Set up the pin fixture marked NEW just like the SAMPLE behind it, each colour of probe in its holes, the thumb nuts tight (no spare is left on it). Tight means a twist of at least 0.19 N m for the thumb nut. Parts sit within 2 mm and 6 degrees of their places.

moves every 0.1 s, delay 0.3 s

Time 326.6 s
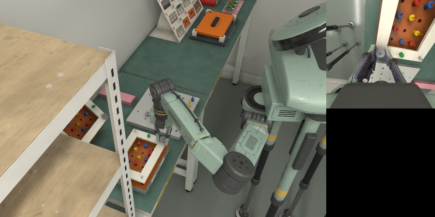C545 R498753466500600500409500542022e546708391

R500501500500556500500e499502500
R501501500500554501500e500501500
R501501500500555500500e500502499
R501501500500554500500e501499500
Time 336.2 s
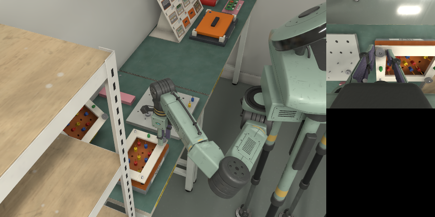C545 R498754466500600500478500402032e546708392

R500500500500443500500e504490502
R500500500500444500500e500499500
R500500500500445500500e500499500
R500500500500443500500e501498501
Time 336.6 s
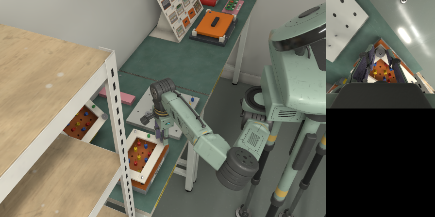C545 R499753466500600500557500418032e550700393

R500500500500443500500e502496501
R500500501501443500500e499502500
R500499501500444500500e499500500
R500500501500444500500e498502500
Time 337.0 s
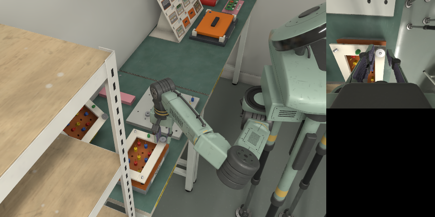C545 R499754466500600500599500483032e551699393

R500500500500445500500e501497501
R500500500501444500500e501500500
R500500500500444500500e499502500
R499500500500443499500e499500500
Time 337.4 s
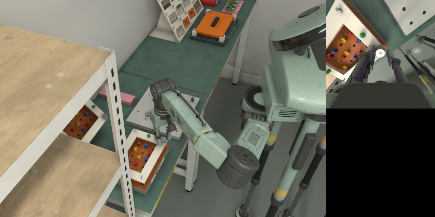C545 R499753467500600500580500560032e550699393

R499500500500444500500e498502500
R500500500500444500500e500500500
R500500500500444500500e499503499
R500500500500443500500e502497500
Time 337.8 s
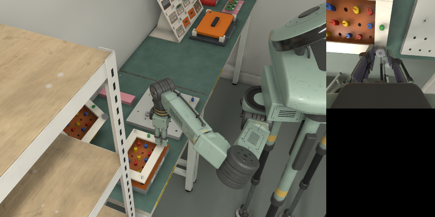C545 R498753467500600500513500599032e550699393

R500500500500443500500e501499500
R500500500500443500500e500501500
R499500500500444500500e500500500
R500500500500443500500e500499500
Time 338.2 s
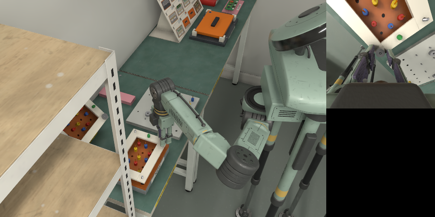C545 R498754467500600500437500578032e550699393

R500500499500444500500e503496500
R500500499500448500483
R500500500500464500500
R500500500500483500500
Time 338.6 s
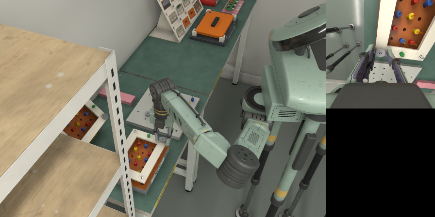C545 R498753467500600500400500508032e550699393

hold
hold
R500500500500500500500
hold
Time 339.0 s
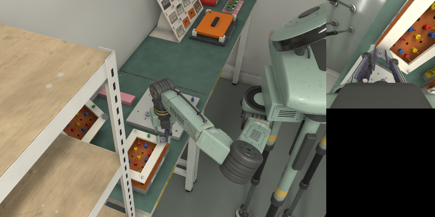C545 R498753467500600500403500475023e552695394

R500500500500500500490
hold
hold
R500500500500522500500
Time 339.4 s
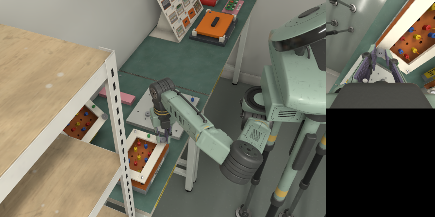C545 R498753467500600500403500475022e552695394

R500500500500545500500
R500500500500556500500e488527494
R500500500500557500500
R500500500500555500500
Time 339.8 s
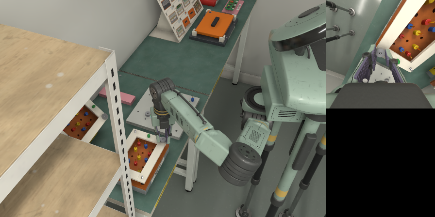C545 R498753467500600500400500505022e550700393

R500500500500556500500e495513498
R500500500500555500500e499504499
R500500500500555500500e501498500
R500500500500556500500e500501499
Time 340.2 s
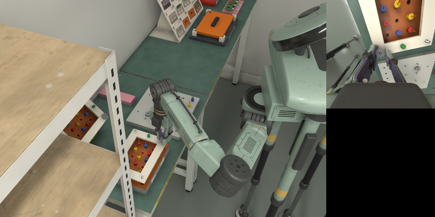C545 R498754467500600500435500576022e546709392

R500500500500556500500e502496500
R500500500500557500500e500500500
R500500500500557500500e502498499
R500500500500556500500e499504499
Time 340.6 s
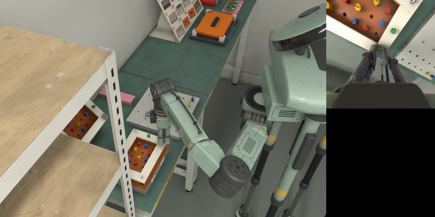C545 R499754467500600500509500600022e546709392

R500500500500556500500e501499500
R500500500500556500500e499504499
R500500500500556500500e501498500
R500500500500557500500e499503499
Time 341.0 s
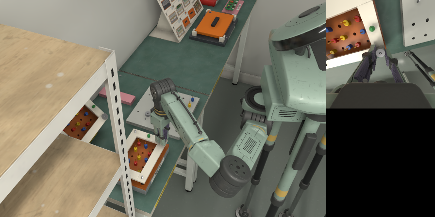C545 R499754467500600500579500562022e546709391

R500500500500556500500e501498500
R500500500500557500500e501500499
R500500500500557500500e502496500
R500500500500557500500e500501500
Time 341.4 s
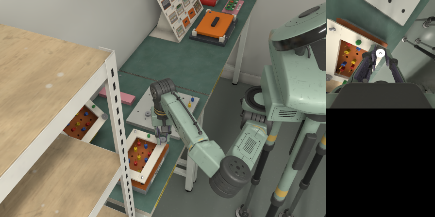C545 R499754466500600500599500487022e546709391

R500500500500557500500e501499500
R500500500500557500500e499503500
R500500500500556500500e500500500
R500500500500557500500e499503499
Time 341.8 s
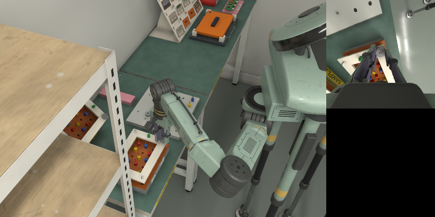C545 R498754466500600500559500419022e546709391

R500500500500557500500e501499499
R500500500500557500500e497507499
R500500500500553500510e494515499
R500500500500536500500
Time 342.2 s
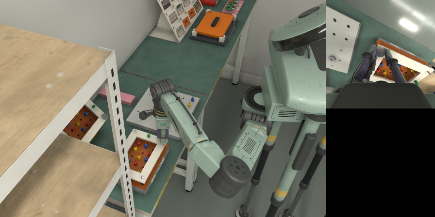C545 R498754466500600500482500402022e546709391

R500500500500512500500
R500500500500483500500e504491500
R500500500500458500500
R500500500500447500500e511476501
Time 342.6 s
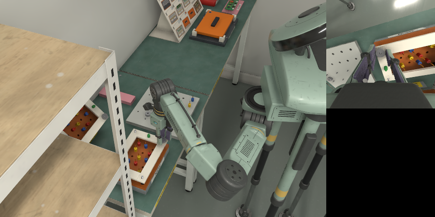C545 R498754466500600500436500423032e544714391

R501500500500444500500
R501500500500444500500e513473503
R500500500501444500500
R500500500501444500500e505490502
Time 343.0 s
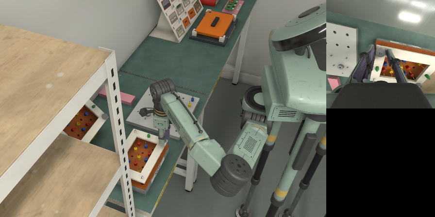C545 R498754466500600500499500400032e548705392

R500499500500444500500e500502499
R500500500500445500500e499501500
R500500500500443500500e500500500
R500500500500444500500e501497501
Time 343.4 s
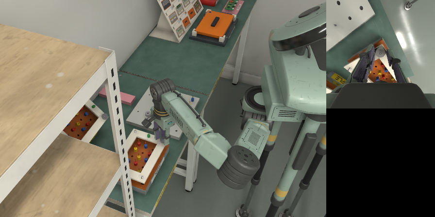C545 R499754466500600500571500429032e550700392

R500500500500444500500e499502500
R500500500500443500500e500500500
R500500501500443500500e499502499
R500500500500444500500e501497501
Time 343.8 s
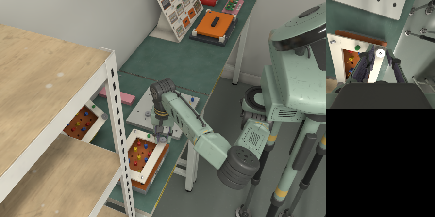C545 R499754466500600500600500503032e550700393

R500500500501444500500e501500500
R500500500500443500500e499501500
R500500500500444499500e499500500
R499500500500444499500e498502500
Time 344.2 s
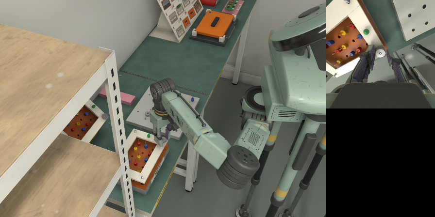C545 R499754466500600500567500575032e551699393

R500500500500445500500
R500500501500445500500e500500500
R500500500500443500500e500501499
R499500500500444500500e499504498
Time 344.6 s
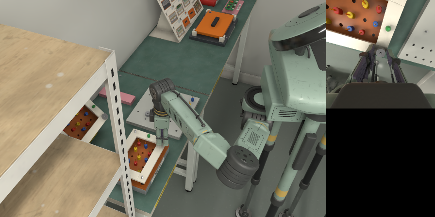C545 R498754467500600500493500600032e550699393

R500500499500443500500e499503499
R500500500500443500500e501499500
R500500500500444500500e501499500
R500500500500444500500e502496501
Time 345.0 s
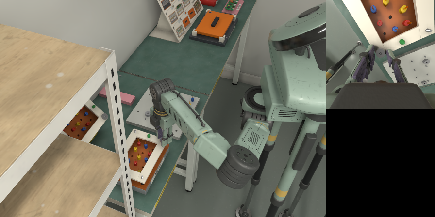C545 R498754467500600500423500563032e550700393

R500500500500448500483
R500500499500465500500
R500500500500483500500
R500500500
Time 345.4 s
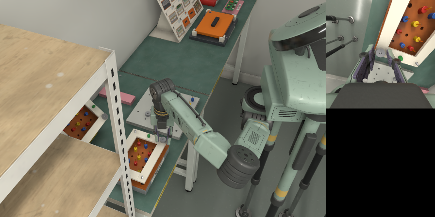C545 R498754466500600500401500489032e551697393

hold
hold
hold
R500500500500500500490
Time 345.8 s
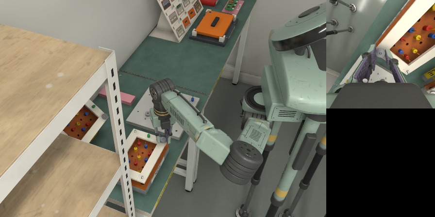C545 R498754466500600500403500475023e552695394

hold
hold
R500500500500523500500
R500500500500545500500
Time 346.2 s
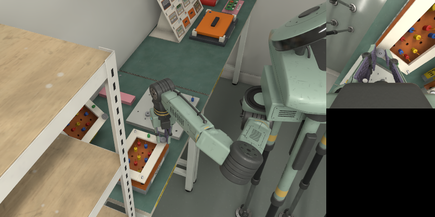C545 R498754466500600500403500475022e552695394

R500500500500556500500e488527495
R500500500500556500500
R500500500500557500500
R500500500500557500500e494514498
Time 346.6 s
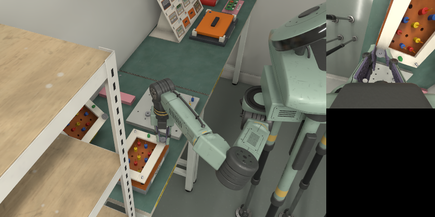C545 R498754466500600500403500525022e549703392

R501500500500555500500e499503499
R501500500500555500500e501498500
R501500500500557500500e500501500
R501500500500557500500e503495500
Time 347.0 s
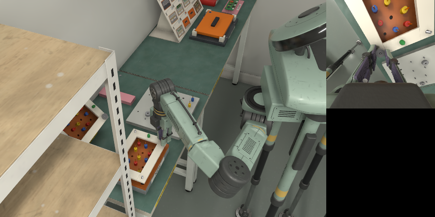C545 R498754467500600500451500587022e546709391

R501500500500556500500e501500499
R501500500500556500500e502498499
R501500499500557500500e499505499
R500500499500557500500e502499499
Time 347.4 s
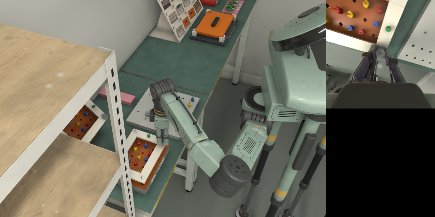C545 R498754467500600500529500596022e546709391

R500500499500556500500e499503500
R500500499500555500500e501499500
R500500499500556500500e499503500
R500500499500557500500e501498500
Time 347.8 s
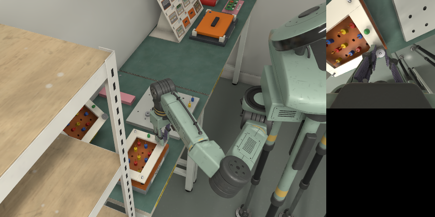C545 R499754467500600500589500545022e546709391

R500500499500557500500e499503500
R500500499500556500500e501499500
R500500500500557500500e501498500
R500500500500556500500e502495500
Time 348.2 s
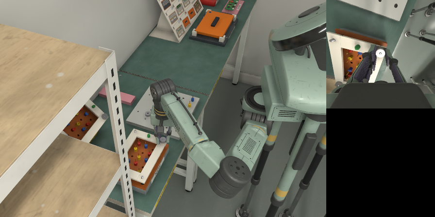C545 R499754466500600500594500467022e546710391

R500500500500556500500e500500500
R500500500500555500500e500500500
R500500500500556500500e499502500
R500500500500556500500e500500500
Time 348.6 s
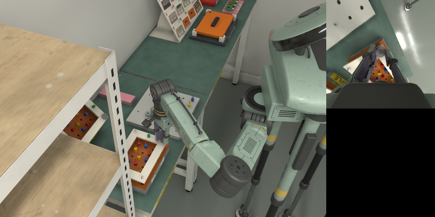C545 R499754466500600500541500409022e546709391

R500500500500557500500e497508499
R500500500500553500510e493516499
R500500500500536500509
R500500500500513500500
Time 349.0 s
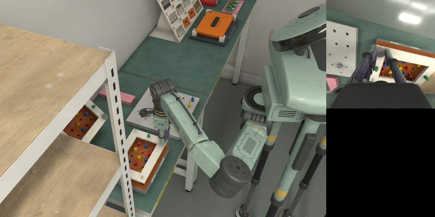C545 R498754466500600500462500407022e546710391

R500500500500482500500e505491499
R500500500500457500500
R500500500500445500500e512475501
R500500500500443500500
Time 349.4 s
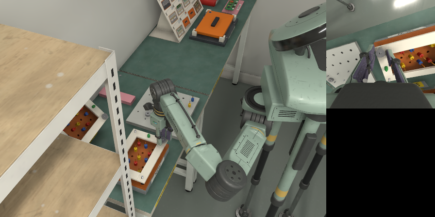C545 R498754466500600500443500418031e544713391

R500499500500443500500e513472503
R500499500500443500500
R501500500500443500500e506489501
R500500500500443500500e501501499
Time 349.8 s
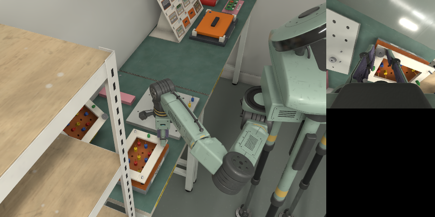C545 R498754466500600500520500402031e549702392

R500500500500444500500e500502499
R500500500500444500500e499503499
R501500500500443500500e500502499
R500500500500443500500e499502500
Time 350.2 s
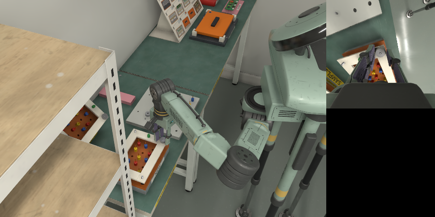C545 R498754466500600500585500447031e550700393

R500500501500442500500e501496501
R500500501500443500500e501498500
R500500500500442500500e500501500
R500500500500443500500e500500500
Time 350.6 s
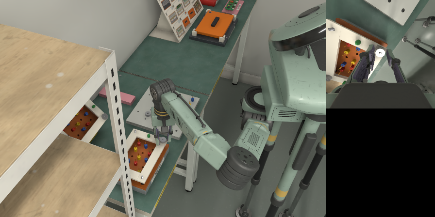C545 R499754467500600500597500526031e550700393

R499500500500444500500e498502500
R500500500500443500500e499501500
R500500500500444500500e499502500
R500500500500443500500e501497501
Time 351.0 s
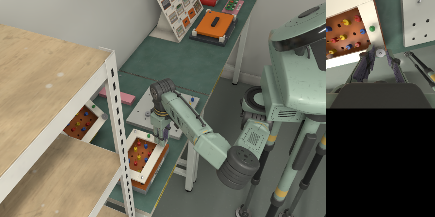C545 R499754467500600500546500589031e550700393

R499500500500443500500e501498500
R499500500500443500500e500501499
R500500500501444500500e501500500
R500500500500446500483e498505499
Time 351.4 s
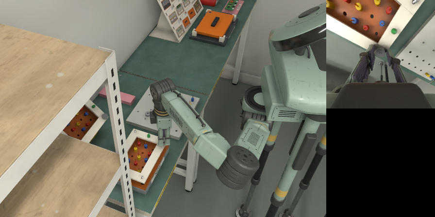C545 R498754467500600500466500594031e550699393

R500500500500463500500
R500500500500483500500e498504499
R500500500500495500500
hold
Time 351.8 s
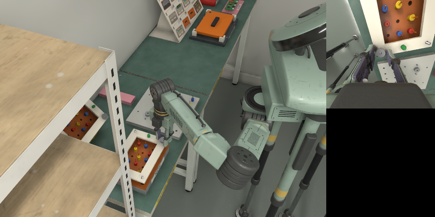C545 R498754467500600500414500551027e550701393

hold
hold
hold
R500500500500521500500
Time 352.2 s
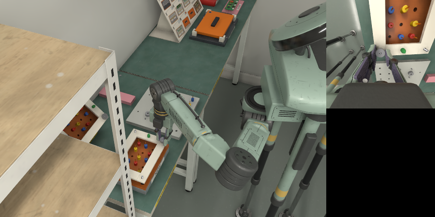C545 R498754467500600500411500546023e549701392

R500500500500543500500
R501500500500552500500e490524497
R501500500500553500500e493517498
R501500500500553500490e498506499
